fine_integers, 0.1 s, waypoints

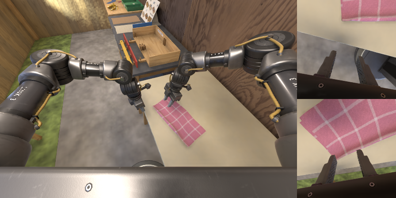R 520 -121 101, -6 18 -98, -93 -37 -1, 45. L 488 42 101, 9 -21 -97, -93 -37 -1, 45. Base. Head 0 54. Camera 123 0 681, 59 0 -81, 0 -100 0
52049,-12137,10113,-24946,16979,2368,4474,48753,4247,10144,24849,-16926,2847,4475,0,0,0,-6,9424

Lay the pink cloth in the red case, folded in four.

59003,-15322,10178,-26574,14930,2945,4474,52623,-2691,10147,26240,-14702,2691,4475,4,0,-9,20,9372
